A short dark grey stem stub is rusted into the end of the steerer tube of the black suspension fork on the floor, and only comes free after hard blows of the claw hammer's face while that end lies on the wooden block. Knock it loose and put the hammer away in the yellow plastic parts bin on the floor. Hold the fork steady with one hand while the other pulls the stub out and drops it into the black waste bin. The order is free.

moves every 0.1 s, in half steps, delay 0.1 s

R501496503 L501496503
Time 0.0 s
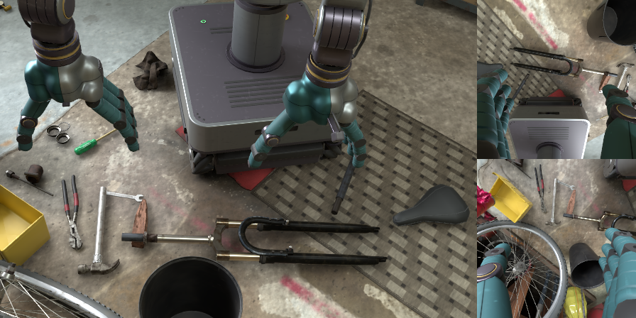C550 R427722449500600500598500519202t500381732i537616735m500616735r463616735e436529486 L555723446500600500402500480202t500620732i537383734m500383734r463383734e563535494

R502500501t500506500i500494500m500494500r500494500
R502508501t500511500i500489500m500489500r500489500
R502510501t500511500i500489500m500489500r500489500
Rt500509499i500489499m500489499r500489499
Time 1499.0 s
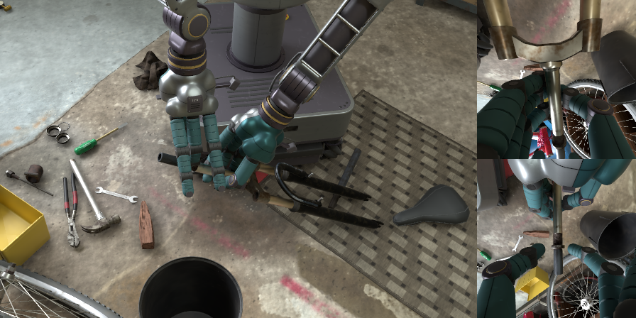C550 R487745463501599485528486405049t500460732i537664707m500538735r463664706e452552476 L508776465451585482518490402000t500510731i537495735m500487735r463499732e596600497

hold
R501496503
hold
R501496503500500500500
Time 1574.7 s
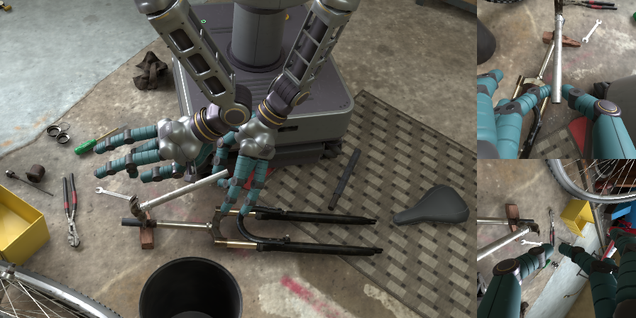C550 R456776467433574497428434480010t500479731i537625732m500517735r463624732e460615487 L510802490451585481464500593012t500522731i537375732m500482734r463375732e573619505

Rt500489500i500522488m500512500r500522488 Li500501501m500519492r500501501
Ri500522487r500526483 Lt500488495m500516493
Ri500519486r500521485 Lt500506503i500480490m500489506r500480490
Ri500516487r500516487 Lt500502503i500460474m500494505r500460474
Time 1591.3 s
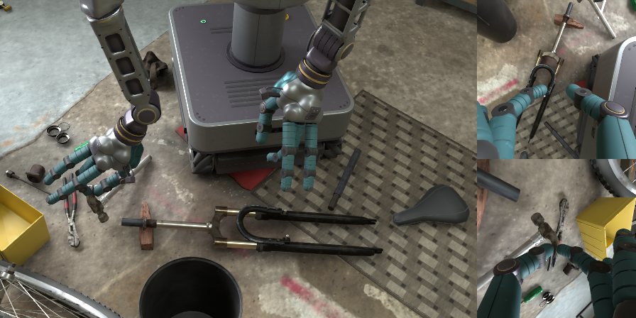C550 R413821485450585482426448459005t500479732i537636728m500512733r463624732e436638515 L540766489465593486463500593041t500536732i537336706m500467735r463336707e576574491

R500492500498500499500
R502494501
hold
hold
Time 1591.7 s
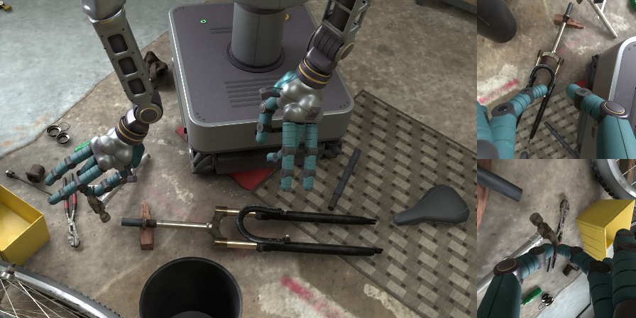C550 R414821485450584480426447458005t500479732i537636728m500512733r463624732e436639515 L540766489465593486463500593041t500536732i537336706m500467735r463336707e576574491

R500498500
R500502500501500498500
R500506500503500499500
R500504500
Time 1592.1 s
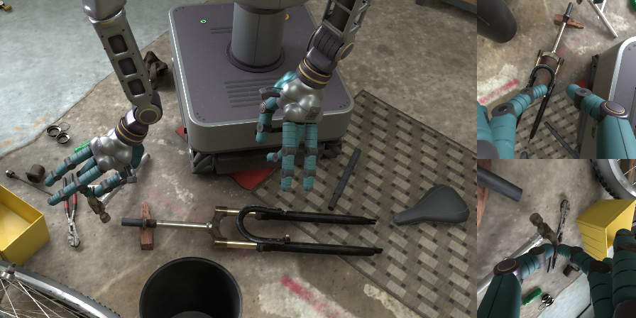C550 R414822485451585481426447458005t500479732i537636728m500512733r463624732e437640516 L540766489465593486463500593041t500536732i537336706m500467735r463336707e576574491

R502504501503500499500e505514509
R502502501
R502500501
R502498501
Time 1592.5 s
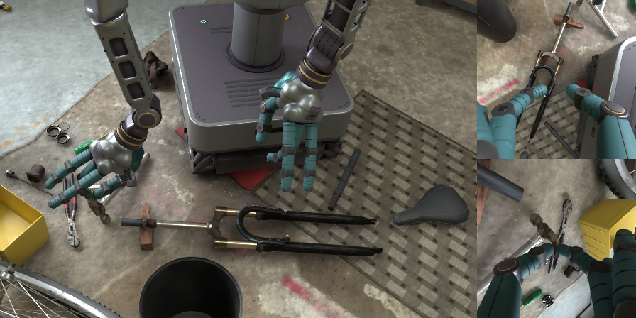C550 R414825485451585482426448457005t500480731i537636728m500513733r463624732e438642517 L540766489465593486463500593041t500536732i537336706m500467735r463336707e576574491

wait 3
Rt500516493m500483493
Rt500513494m500487495r500499500
Rt500511495m500490496
Rt500510496m500492497
Rt500509496m500493498r500501500
Rt500508497m500493498
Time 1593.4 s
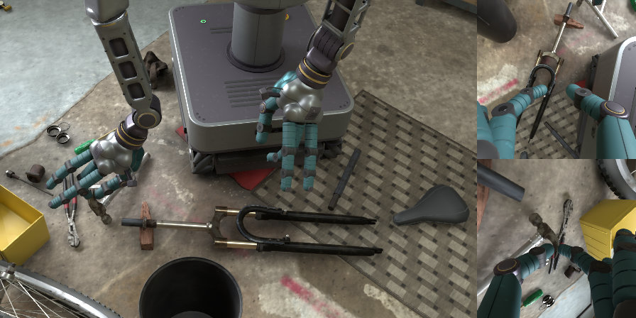C550 R414825485451585482426448457006t500480731i537636728m500514734r463624732e438642517 L540766489465593486463500593041t500536732i537336706m500467735r463336707e576574491

Rm500494498
Rt500507497
hold
R502494501500498500500m500494498
R504494500497496503500t500506497
R509492499493492506500
R515492500493488508500t500507497m500495498
R518492499492484510500
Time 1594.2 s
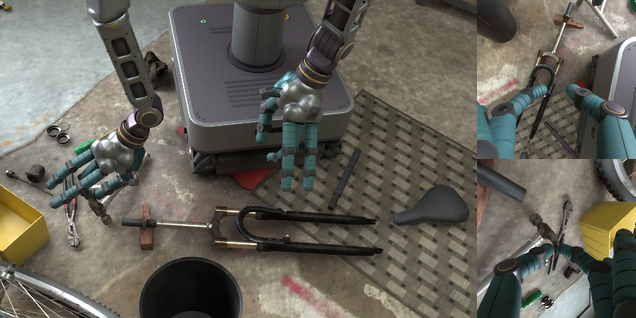C550 R414825485450584479428446456006t500480731i537636728m500514734r463624733e439643517 L540766489465593486463500593041t500536732i537336706m500467735r463336707e576574491

R520492498492480510500
R522492498490478509500
R520492498490476509500
R520494498490474509500
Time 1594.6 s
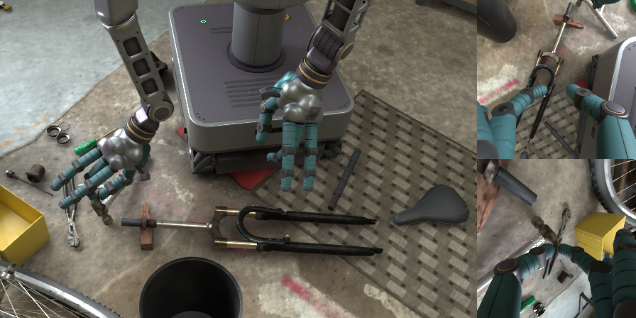C550 R418823484448579468438439450006t500481731i537636728m500515734r463624733e442645518 L540766489465593486463500593041t500536732i537336706m500467735r463336707e576574491

R520494498491470507500
R521494496492470503500
R519496495493470501500
R519496495496470500500
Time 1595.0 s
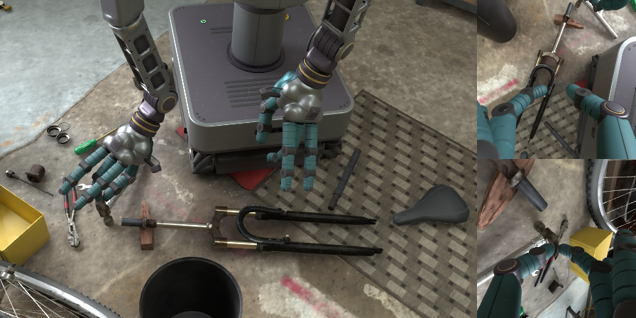C550 R422823482453575453452433443006t500481731i537636728m500516735r463624733e445648520 L540766489465593486463500593041t500536732i537336706m500467735r463336707e576574491

R519496497498470499500
R515496495499474497500
R510498496499478497500
R508496497501486498500t500505498m500492497
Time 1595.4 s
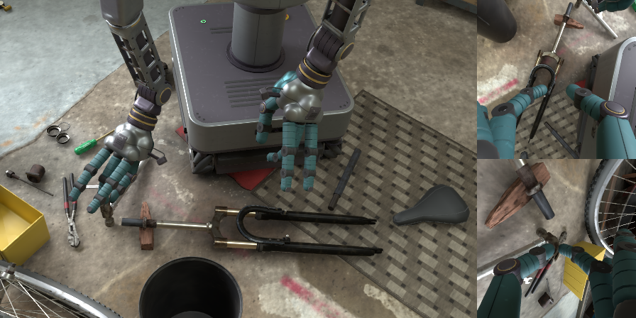C550 R426823481464574443464432436006t500481731i537636728m500516735r463624733e445649521 L540766489465593486463500593041t500536732i537336706m500467735r463336707e576574491

R505496498501492498500
R503496499501496498500
R500496500
hold
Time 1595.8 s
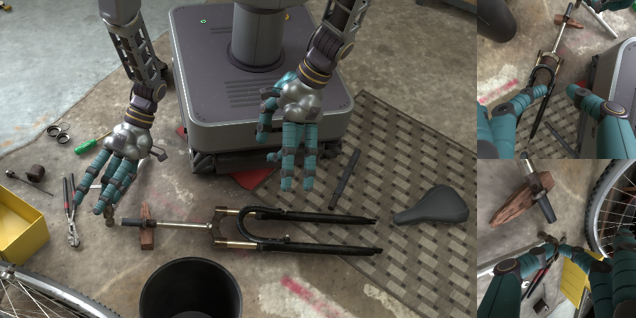C550 R428823480469574440469433433007t500481731i537636728m500515734r463624733e444648520 L540766489465593486463500593041t500536732i537336706m500467735r463336707e576574491

hold
R500498500500490500500
R497498501500482500500
R497498503500484500500
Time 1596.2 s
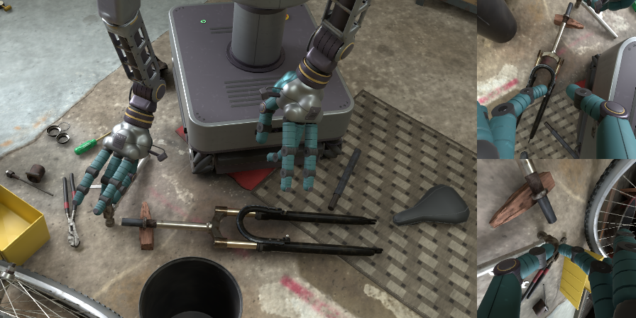C550 R428823480470574440470433432006t500481731i537636728m500515734r463624733e444648520 L540766489465593486463500593041t500536732i537336706m500467735r463336707e576574491

hold
R500498500
hold
hold
Rt500506498i500507495m500489496r500502498
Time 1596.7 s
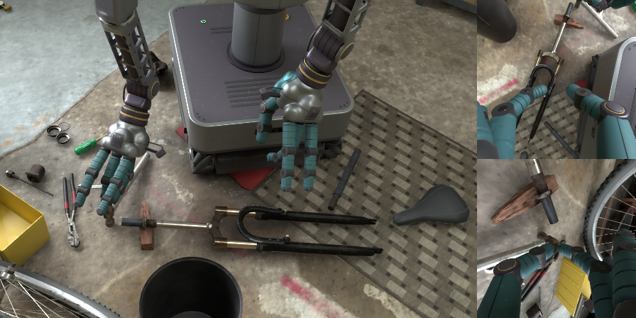C550 R427823480475574438475433430006t500481731i537636728m500516734r463624733e443648521 L540766489465593486463500593041t500536732i537336706m500467735r463336707e576574491

Rt500512495i500509494m500481492r500506497
Rt500517493m500473488r500504498
Ri500507495r500501500
Ri500504497r500497501
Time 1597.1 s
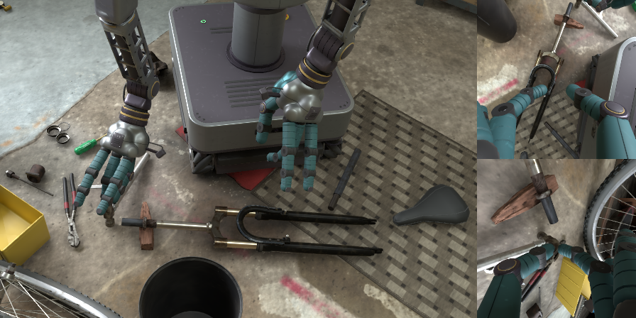C550 R427823480474574438475433430005t500482731i537639726m500515734r463629730e443648521 L540766489465593486463500593041t500536732i537336706m500467735r463336707e576574491

hold
Rr500497501
Ri500506496
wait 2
R500494500
R500488500
R497482497503500499500
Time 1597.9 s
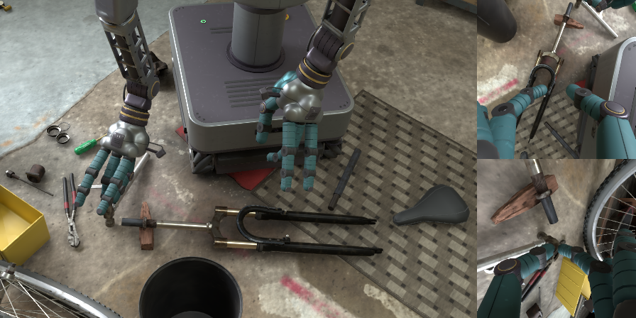C550 R427823480474574438475433430005t500482731i537637728m500514734r463625732e443648521 L540766489465593486463500593041t500536732i537336706m500467735r463336707e576574491

R494474493504500500500
R489468489507500499500
R487466488512500496500
R483464484518500494500
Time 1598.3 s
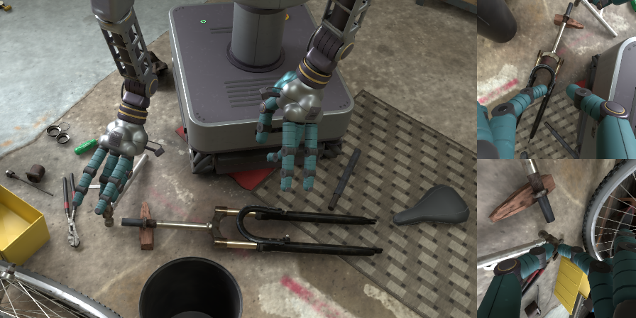C550 R427820479475576440474435429005t500481731i537637728m500514734r463625732e441644517 L540766489465593486463500593041t500536732i537336706m500467735r463336707e576574491

R480462481520500493500
R481462484518500494500
R483464484515500495500
R486470488515500495500t500519491
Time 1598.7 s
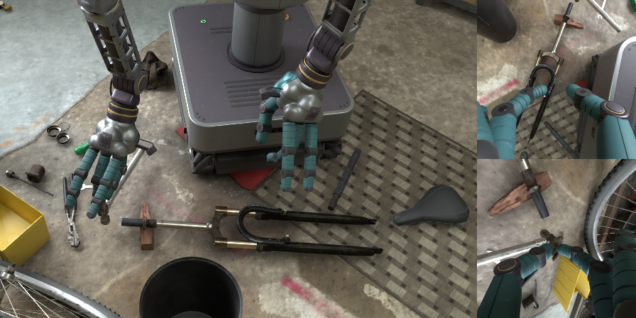C550 R423814476478583449472444422005t500480732i537637727m500514734r463625732e437631508 L540766489465593486463500593041t500536732i537336706m500467735r463336707e576574491

R487476488512500496500
R494482493
R496486498504500500500
hold
